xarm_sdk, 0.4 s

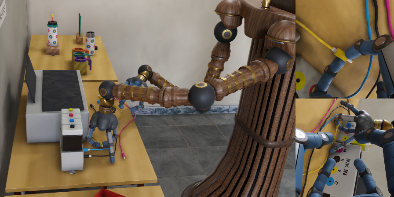R 670 -96 130, 57 78 -28, 69 -26 68, 65, tips 0 -42 178, 43 0 179, 0 43 178, -42 0 179. L 847 98 10, 8 1 -100, -98 -16 -8, 9, tips 0 14 162, 135 0 167, 0 -14 162, -131 0 168. Base. Camera 1213 1594 959, -33 -85 -41, -94 32 9
right.set_servo_cartesian([670.1, -96.1, 129.7, 112.0, -42.7, 128.5])
right.set_gripper_position(284)
right.move_thumb(0.0, -42.3, 178.4)
right.move_index(42.7, 0.1, 178.7)
right.move_middle(0.0, 42.5, 178.4)
right.move_ring(-42.3, 0.0, 178.7)
left.set_servo_cartesian([846.5, 98.4, 10.0, -175.5, 0.0, -80.9])
left.set_gripper_position(37)
left.move_thumb(0.0, 14.5, 161.9)
left.move_index(135.2, -0.1, 166.5)
left.move_middle(0.2, -13.6, 162.5)
left.move_ring(-131.0, 0.0, 168.4)
base.move(0.0, 0.0, 0.0)

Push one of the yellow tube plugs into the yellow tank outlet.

right.set_servo_cartesian([684.7, -75.4, 126.0, 112.0, -42.7, 128.4])
right.set_gripper_position(285)
right.move_thumb(0.0, -42.4, 178.5)
right.move_index(43.0, 0.1, 178.2)
right.move_middle(0.0, 42.9, 178.5)
right.move_ring(-42.9, 0.0, 178.7)
left.set_servo_cartesian([842.0, 96.3, 52.2, -175.8, 0.0, -85.1])
left.set_gripper_position(0)
left.move_thumb(0.0, 10.9, 159.3)
left.move_index(123.0, -0.1, 174.1)
left.move_middle(0.1, -5.5, 156.7)
left.move_ring(-118.4, 0.0, 175.5)
base.move(0.2, 0.1, 0.0)
